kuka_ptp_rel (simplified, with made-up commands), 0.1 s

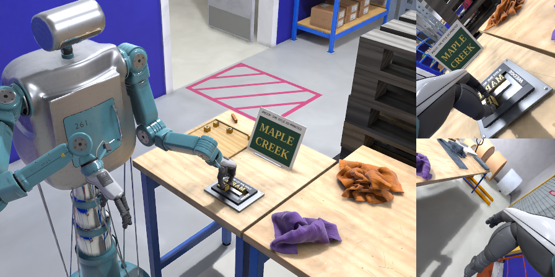R joints 60 42 -58 126 39 -97 65, 449 -165 279, 0 0 -100, 100 0 0, 96, tips 15 -12 123, 21 106 124, 4 106 125. L joints 8 4 5 99 -29 -101 78, 381 373 46, 0 -8 -100, 0 -100 8, 9, tips 15 -30 124, 16 -63 125, 7 -45 63. Torso joints 450. Base. Camera 1453 -781 1274, -60 59 -54, 71 71 -1

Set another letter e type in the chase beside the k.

L: PTP_REL {A1 -0.38, A2 -0.19, A3 -0.76, A4 -0.28, A5 -1.31, A6 0.34, A7 0.81}
L: GRIP(0.0)
